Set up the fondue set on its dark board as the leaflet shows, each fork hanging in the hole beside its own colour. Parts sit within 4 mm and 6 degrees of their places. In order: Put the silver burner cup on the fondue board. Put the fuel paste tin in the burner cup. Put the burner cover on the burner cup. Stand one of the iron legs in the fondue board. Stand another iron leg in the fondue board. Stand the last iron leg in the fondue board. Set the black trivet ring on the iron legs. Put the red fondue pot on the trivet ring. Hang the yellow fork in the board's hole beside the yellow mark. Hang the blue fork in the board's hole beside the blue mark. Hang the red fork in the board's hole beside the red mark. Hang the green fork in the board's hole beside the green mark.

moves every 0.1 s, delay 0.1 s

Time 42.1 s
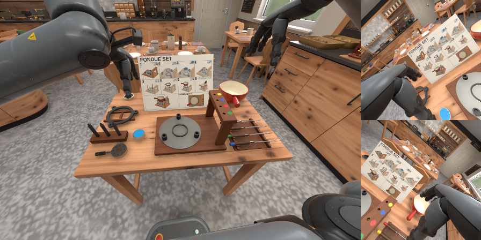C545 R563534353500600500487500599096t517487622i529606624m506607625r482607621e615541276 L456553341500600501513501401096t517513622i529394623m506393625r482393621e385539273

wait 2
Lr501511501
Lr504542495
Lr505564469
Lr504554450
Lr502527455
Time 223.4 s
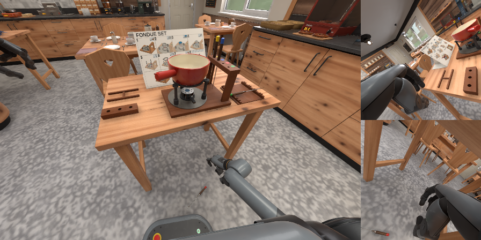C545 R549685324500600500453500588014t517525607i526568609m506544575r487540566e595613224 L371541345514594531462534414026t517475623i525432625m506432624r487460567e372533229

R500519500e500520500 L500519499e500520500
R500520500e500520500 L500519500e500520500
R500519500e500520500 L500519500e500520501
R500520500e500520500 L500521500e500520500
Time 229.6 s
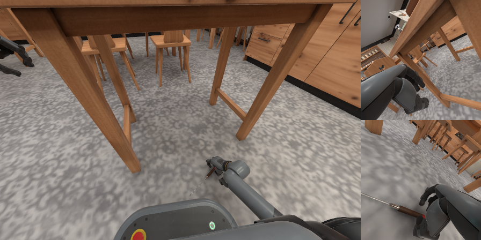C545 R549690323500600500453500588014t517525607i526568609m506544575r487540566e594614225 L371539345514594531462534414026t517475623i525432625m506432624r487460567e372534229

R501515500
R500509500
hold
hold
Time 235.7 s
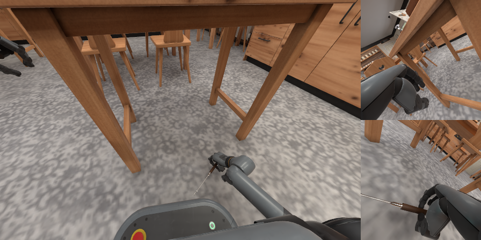C545 R549677324500600500453500588001t517533607i525556609m506544563r487542557e597611223 L371539345514594531462534414026t517475623i525432625m506432624r487460567e372534229

R500493500e499494500 L500494500e500494500
R500490500e499490500 L500490500e500490500
R500488500e499487500 L500487500e500487500
R500485500e500484500 L500484500e500484500
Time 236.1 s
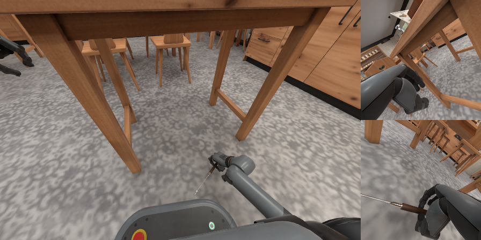C545 R549677324500600500453500588001t517533607i525556609m506544563r487542557e597611223 L371539345514594531462534414026t517475623i525432625m506432624r487460567e372534229

R500481500e500481500 L500482500e500481500
R500478500e500479500 L500479500e500480500
R500476500e501478500 L500476500e500479501
R500474500e502478500 L500473500e500480503
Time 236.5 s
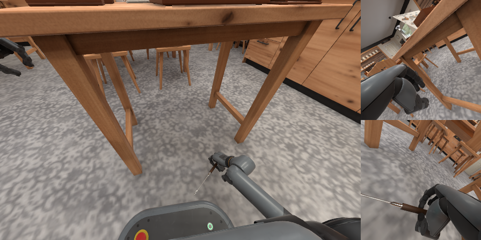C545 R549676324500600500453500588001t517533607i525556609m506544563r487542557e597611223 L371539345514594531462534414026t517475623i525432625m506432624r487460567e372534229

R500477500e501479500 L500477500e500481502
R500480500e500480500 L500479500e500480500
R500480500e500480500 L500480500e500479500
R500482500e500481500 L500481499e500480499
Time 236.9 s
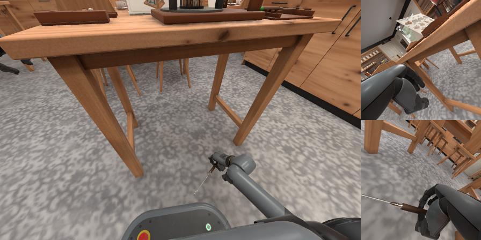C545 R549675324500600500453500588001t517533607i525556609m506544563r487542557e598610223 L371537345514594531462534414026t517475623i525432625m506432624r487460567e372534230

R500481500e500480500 L500481500e500481500
R500480500e500480500 L500480500e500480500
R500480500e500480500 L500481500e500479500
R500479500e500480500 L500479500e500480500
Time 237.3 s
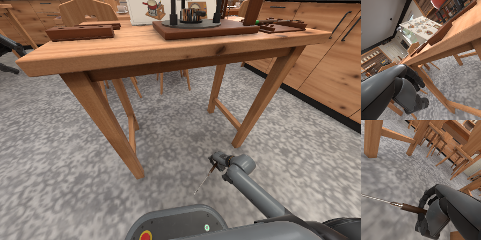C545 R549675324500600500453500588001t517533607i525556609m506544563r487542557e598610223 L371538345514594531462534414026t517475623i525432625m506432624r487460567e372534230

R500480500e500480500 L500479500e500480500
R500481500e500480500 L500481500e500480500
R500480500e500479500 L500479500e500480500
R500479500e500479500 L500479500e500479500
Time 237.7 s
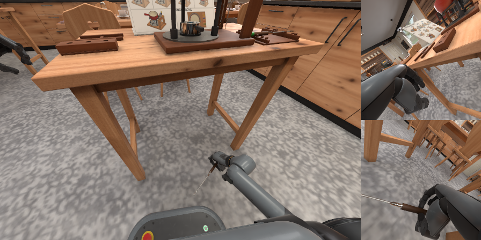C545 R549675324500600500453500588001t517533607i525556609m506544563r487542557e598610223 L371538345514594531462534414026t517475623i525432625m506432624r487460567e372534230

R500478500e500479500 L500479500e500479500
R500479500e500479500 L500479500e500479500
R500481499e500479500 L500480500e500479499
R500479500t503506497m500501500r500501499e500479500 L500479500e500479500
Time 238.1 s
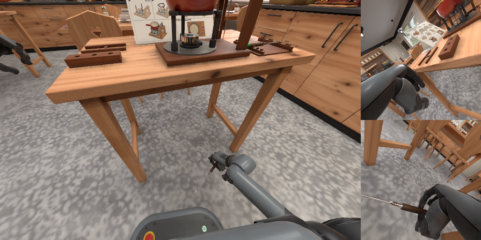C545 R549675324500600500453500588001t517533607i525556609m506544563r487542557e598610223 L371537345514594531462534414026t517475623i525432625m506432624r487460567e372534230

R500479500e500479500 L500479500e500479500
R500478500e500479500 L500478500e500479500
R500479500e500479500 L500479500e500479500
R500479500e500479500 L500479500e500479500
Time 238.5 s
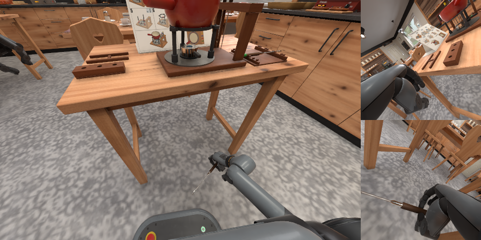C545 R549675324500600500453500588002t518533607i525556609m506545563r486543556e598610223 L371537345514594531462534414026t517475623i525432625m506432624r487460567e372534230

R500480500e500479500 L500480500e500479499
R500479500e500479500 L500479500e500479500
R500478500e500479500 L500478500e500479500
R500478500e500479500 L500479500e500479500
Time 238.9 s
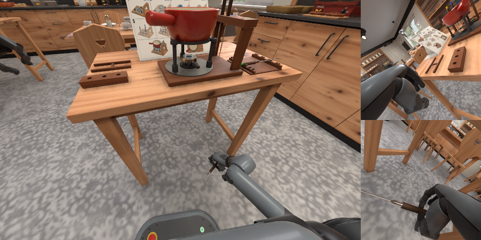C545 R549675324500600500453500588002t518533607i525556609m506545563r486543556e598610223 L371538345514594531462534414026t517475623i525432625m506432624r487460567e372534230

R500479500e500479500 L500479500e500479500
R500480500e500479500 L501479500e500478499
R500480500e500479500 L501480499e500478499
R500479500e500479500 L500479499e500479499
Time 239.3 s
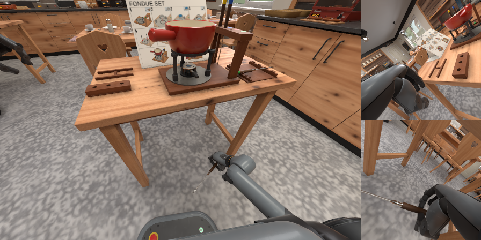C545 R549675324500600500453500588002t518533607i525556609m506545563r486543556e598610223 L371538345514594531462534414026t517475623i525432625m506432624r487460567e372534230

R500479500e500479500 L499479500e500479500
R500479500e500479500 L500478500e500479501
R500479500e500479500 L500479500e500480501
R500478500e500479500 L500479500e500479500
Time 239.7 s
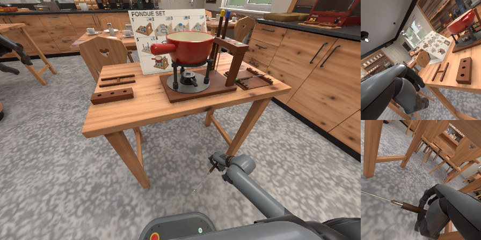C545 R549675324500600500453500588002t518533607i525556609m506545563r486543556e598610223 L371538345514594531462534414026t517475623i525432625m506432624r487460567e372534230

R500478500e500479500 L500479500e500478500
R500480500e500480500 L500480500e500479500
R500483500e499481500 L500482500e500479499
R500486500e498481500 L500485500e500478497
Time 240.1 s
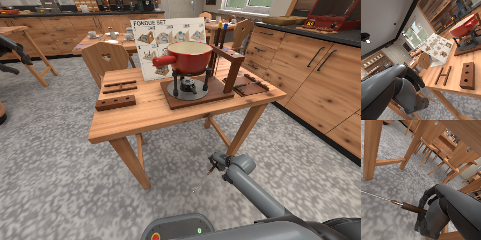C545 R549675324500600500453500588002t518533607i525556609m506545563r486543556e598610223 L371538345514594531462534414026t517475623i525432625m506432624r487460567e372534230

R500489500e499486500 L500490500e500484498
R500492500e500491500 L500493500e500491499
R500496500 L501496500e500497500
hold
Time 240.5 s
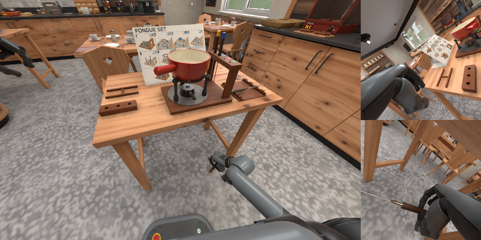C545 R549677324500600500453500588002t518533607i525556609m506545563r486543556e597611224 L371540345513594531462534414026t517475623i525432625m506432624r487460567e372534229

hold
hold
L500499500
R500496500e500496500 L500496500e500496501
R500489500e500489500 L500489500e500490500
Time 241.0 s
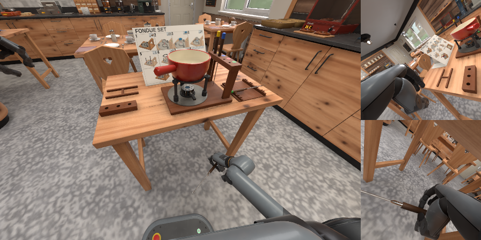C545 R549677324500600500453500588002t518533607i525556609m506545563r486543556e597611223 L371539345514594531462534414026t517475623i525432625m506432624r487460567e372534229

R500482500e500482500 L500482500e500482500
R500476500e501478500 L500477500e500479501
R500472500t501506498e502477500 L500472500e500480503
R500475500e501478500 L500475500e500480502
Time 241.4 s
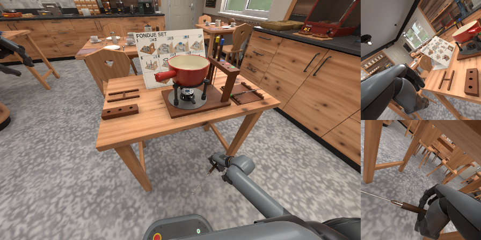C545 R549676324500600500453500588002t518533607i525556609m506545563r486543556e597611223 L371539345514594532462534414026t517475623i525432625m506432624r487460567e372534230

R501479499e500479500 L500478499e500479500
R500481499e500480500 L500480499e500479499
R500480500e500480500 L500480500e500480500
R500480500e500480500 L500480500e500480501
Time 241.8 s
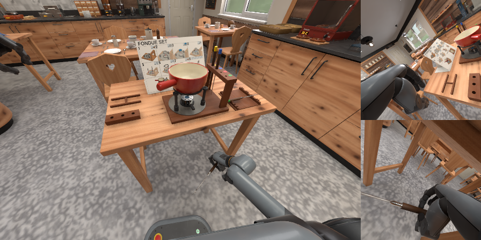C545 R549675323500600500453500588002t517533607i525556609m506545563r486543556e598610223 L371538345514594531462534414026t517475623i525432625m506432624r487460567e372534230

R500479500e500480500 L500479500e500480500
R500482500e499481500 L500482500e500480499
R500487500e498482501 L500487500e500479497
Le500487498
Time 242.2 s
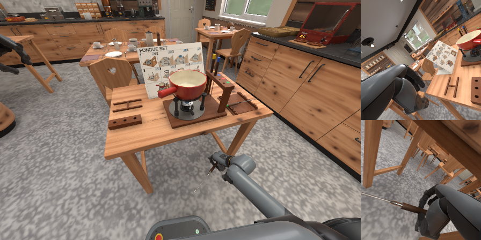C545 R549675324500600500453500588002t517533607i525556609m506545563r486543556e598610223 L371538345514594531462534414026t517475623i525432625m506432624r487460567e372534230

hold
hold
hold
hold
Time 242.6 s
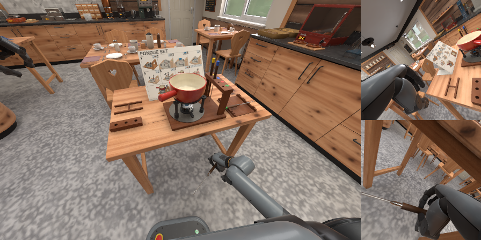C545 R549677324500600500453500588002t517533607i525556609m506545563r486543556e597611223 L371540345514594531462534414026t517475623i525432625m506432624r487460567e372534229

R509490501501501500500 L511499502500501500500
R518481502502501500500 L522499506500502500500
R527473503502502500500 L534500509500503500500
R533466505503503500500 L543500511500504500500
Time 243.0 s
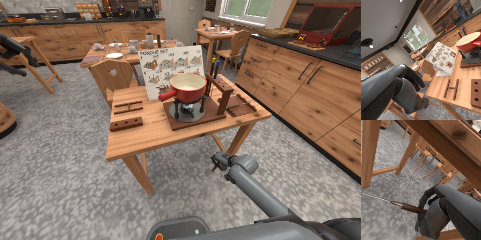C545 R553673324500600501454499589002t517533607i525556609m506545563r486543556e600608222 L375540346514594531461534415026t517475623i525432625m506432624r487460567e372534230

R536463505503503500500 L547501512500505500500
R537462505503503499500 L548500512500505499500
R536461506504502499500 L548501512500505499500
R536460506504502500500 L548501512500505500500e501509520
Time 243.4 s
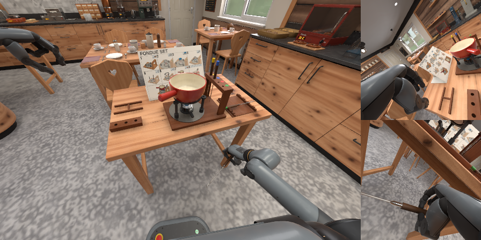C545 R569658326501600506458495590002t517533607i525556609m506545563r486543556e608598219 L395540351516594530455534417026t517475623i525432625m506432624r487460567e371538236

R534459505504502500500 L548501513501505500500e503507523
R531458505505501500500 L548500513501505500500e504508525
R528456504506500499500 L547500512500505500500e506508528
R526453504506500499500 L548500512500505500500
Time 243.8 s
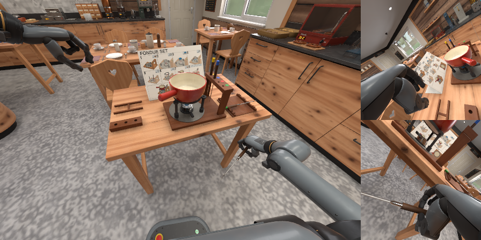C545 R583639329501599513460488591002t517533607i525556609m506545563r486543556e615585215 L416540357518594529449534421026t517475623i525432625m506432624r487460567e373542247

R523452504506499499500 L548501513500505499500
R520451505507498499500 L548501513500505499500
R517450504507497499500 L548501513501505500500
R514449503508497499500 L548501512501505500500
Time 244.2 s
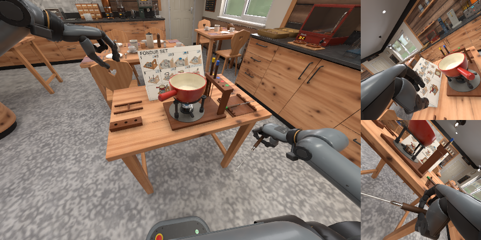C545 R594618331502597523458480588002t517533607i525556609m506545563r486543556e617576211 L438541362521594527443534425026t517475623i525432625m506432624r487460567e377545261

R511449504508496499500 L545501511500504500500
R508448504508495499500 L541501510500504500500e517497524
R504448503509494499500 L531500508e513498517
R502447502509494498500 L521500505501502499500e510501513
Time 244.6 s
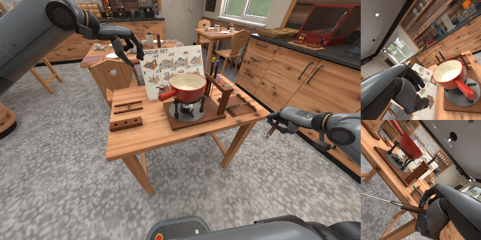C545 R599595333502594535452470583002t517533607i525556609m506545563r486543556e618575211 L458541367522594525438534429026t517475623i525432625m506432624r487460567e385545274

R501447502509494498500 L510500502e504501505
R500447504510493499500
R499447505511493499500 L499499500500500500500
R497448507511492498500
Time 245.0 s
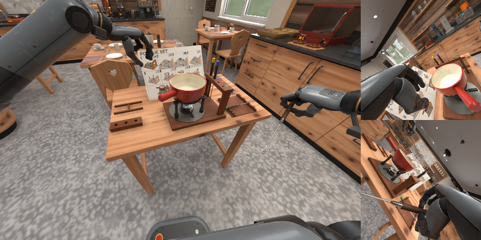C545 R600572335500588548444460572002t517533607i525556609m506545563r486543556e619576215 L464541369523594525437534430026t517475623i525432625m506432624r487460567e388546277

R493451510512491497500
R490453513513490498500e508491523
R487456515514489498500e507490525
R484460517514489497500 L500500500
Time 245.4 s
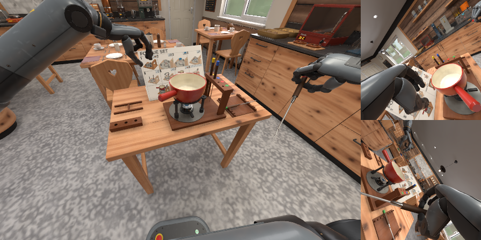C545 R597549340495577563433450556002t517533607i525556609m506545563r486543556e622573225 L464541369523594525437534430026t517475623i525432625m506432624r487460567e388546277

R482466520515489497500
R480471522515489497500
R478475523514489497500
R477478523514489498500
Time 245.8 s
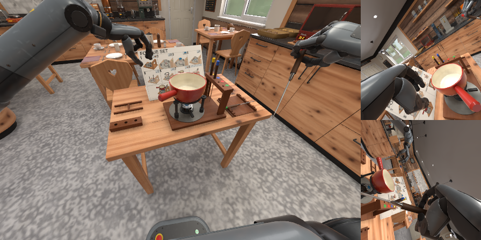C545 R588533349486562577423444531002t517533607i525556609m506545563r486543556e624570238 L464541369523594525437534430026t517475623i525432625m506432624r487460567e388546277

R476482524514488498500e500489526
R475485526514488497500
R474487527514488497500
R473489527515488497500
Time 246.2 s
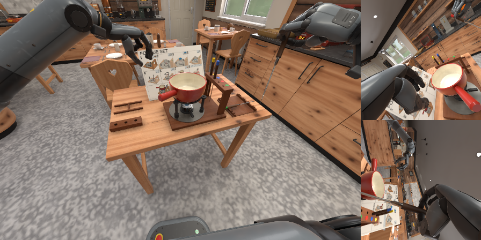C545 R577524361474546585417444505002t517533607i525556609m506545563r486543556e624564250 L464541369523594525437534430026t517475623i525432625m506432624r487460567e388546277

R473491528515488497500
R473491528514489497500
R473491528514489497500
R472492529514488497500e478504547
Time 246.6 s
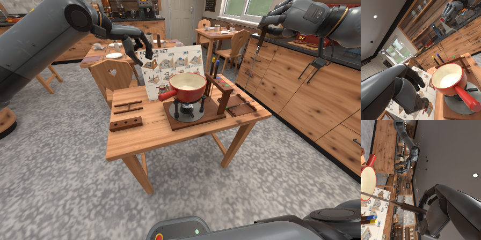C545 R565519373461529587416450479002t517533607i525556609m506545563r486543556e620563266 L464541369523594525437534430026t517475623i525432625m506432624r487460567e388546277

R472494529514488497500e474504546
R473497528514488497500
R475504525512490497500
R478511520510492497500
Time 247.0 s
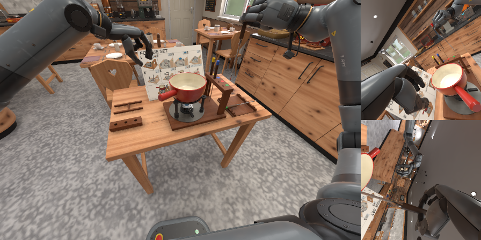C545 R552516386446514583420461454002t517533607i525556609m506545563r486543556e608565287 L464541369523594525437534430026t517475623i525432625m506432624r487460567e388546277

R487517512506495498500
R496518504503498500500
R501512500501500500500
hold
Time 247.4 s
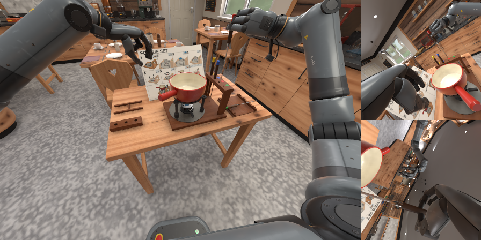C545 R546522392439507579424468444002t517533607i525556609m506545563r486543556e601569294 L464541369523594525437534430026t517475623i525432625m506432624r487460567e388546277

hold
hold
hold
hold
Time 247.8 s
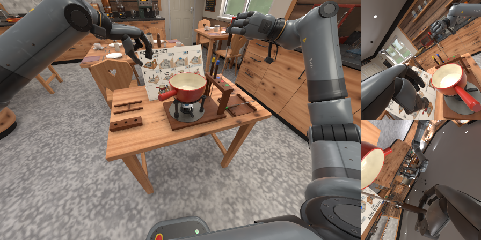C545 R546523392439507579423469444002t517533607i525556609m506545563r486543556e601569294 L464541369523594525437534430026t517475623i525432625m506432624r487460567e388546277

R500501501501500502500
R500503502503500504500
hold
hold
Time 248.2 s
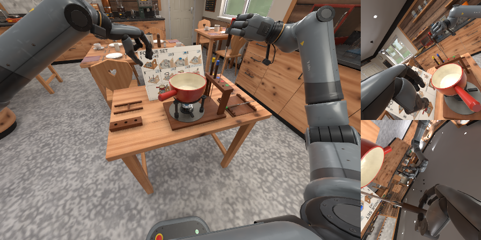C545 R546524392439503579424468443002t517533607i525556609m506545563r486543556e600571294 L464541369523594525437534430026t517475623i525432625m506432624r487460567e388546277

hold
hold
hold
hold
R500503500
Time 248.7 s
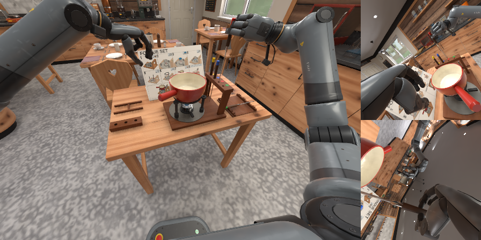C545 R546524392439503579424468443002t517533607i525556609m506545563r486543556e600571294 L464541369523594525437534430026t517475623i525432625m506432624r487460567e388546277

R500506500e502500498
R500507500
R500506500
hold
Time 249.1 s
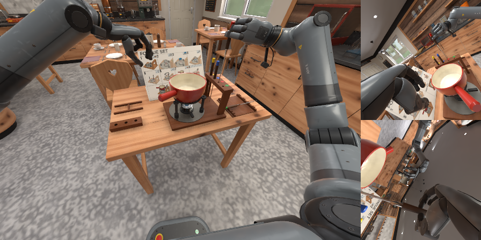C545 R546527393439503579424468443002t517533607i525556609m506545563r486543556e601572293 L464541369523594525437534430026t517475623i525432625m506432624r487460567e388546277

R500501500
hold
hold
hold
R500509500
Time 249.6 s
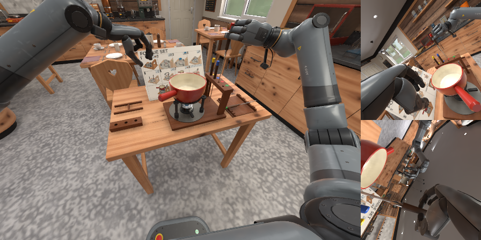C545 R546527393439503579424468443002t517533607i525556609m506545563r486543556e601573293 L464541369523594525437534430026t517475623i525432625m506432624r487460567e388546277

R500520500
R500531500
R500536500e501517491
R499538500e500517491
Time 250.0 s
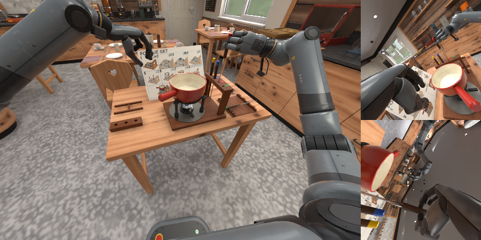C545 R546538392439503579424468443002t517533607i525556609m506545563r486543556e600577291 L464541369523594525437534430026t517475623i525432625m506432624r487460567e388546277

R500538500e498517492
R500538500e497517492
R500536500e497516493
R500528500e497512495
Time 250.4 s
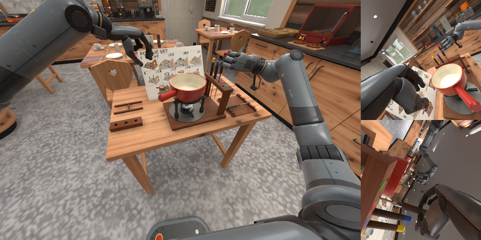C545 R546554392439502579424468443002t517533607i525556609m506545563r486543556e600585287 L464541369523594525437534430026t517475623i525432625m506432624r487460567e388546277

R500521500e498508496
R499514500
R499511500
R500506500
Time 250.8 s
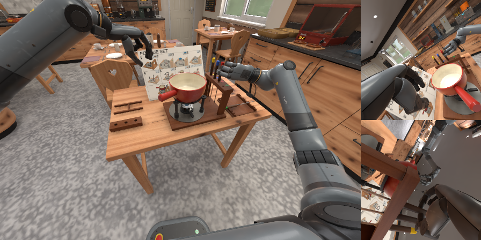C545 R546563393439503579424468443002t517533607i525556609m506545563r486543556e599589286 L464541369523594525437534430026t517475623i525432625m506432624r487460567e388546277

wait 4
Rt501503499i500497498
Rt499500500i500499500
Rt500499500i500501500
Rt500498500i500502500
Rt500498500i500502500
R500500500t500497500i500503500
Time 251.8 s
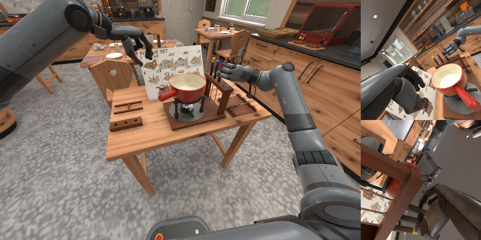C545 R546564392439503579424468443004t517531607i525558609m506545563r486543556e599590285 L464541369523594525437534430026t517475623i525432625m506432624r487460567e388546277

Rt500495500i500507500m500499504r500499504
Rt501497500m500498507r500497506
Rt500499500m500499508r500498507
Ri500501500m500499507r500499506
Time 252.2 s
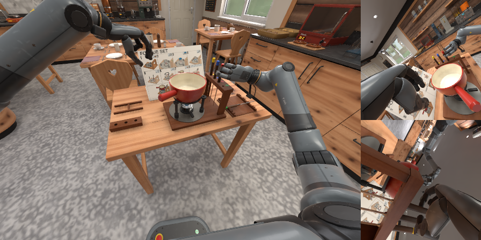C545 R546564392439503579424468443011t517527607i526564609m506544566r487542559e599590285 L464541369523594525437534430026t517475623i525432625m506432624r487460567e388546277

Rm500500505r500500505
hold
Rm500501502
hold
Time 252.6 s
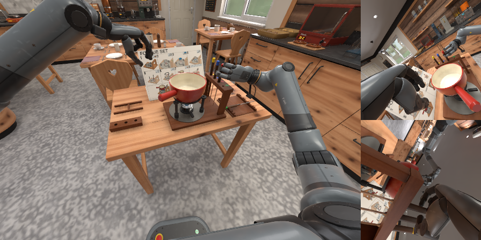C545 R546564392439503579424468443010t517527607i526565609m506543574r487540566e599590285 L464541369523594525437534430026t517475623i525432625m506432624r487460567e388546277

hold
hold
hold
R507500490
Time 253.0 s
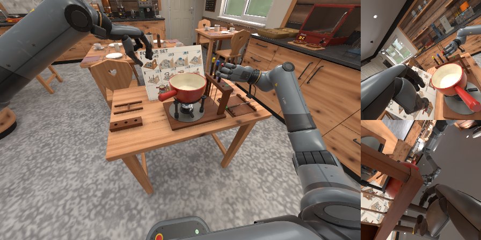C545 R546564392439503579424468443011t517528607i526565609m506544575r487540566e599590285 L464541369523594525437534430026t517475623i525432625m506432624r487460567e388546277

R514500481
R517500479
R514499482
R507500490
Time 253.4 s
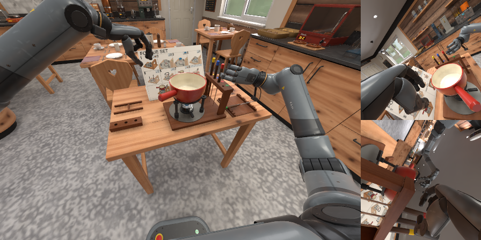C545 R551564386439503580424468443011t517528607i526565609m506544575r487540566e602592280 L464541369523594525437534430026t517475623i525432625m506432624r487460567e388546277

R501500497
R500500500
hold
hold
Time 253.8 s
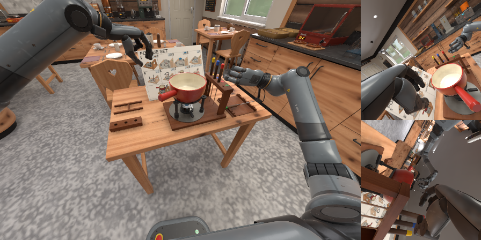C545 R553564383439503579424468443011t517528607i526565609m506544575r487540566e604592277 L464541369523594525437534430026t517475623i525432625m506432624r487460567e388546277

Rt500497504i500504505m500500504
Rt500487512i501517514m500505522
Rt500474516i503532515m500528543
Rt500467511i503532509m500552544
Rt500472504i502524501m500553528
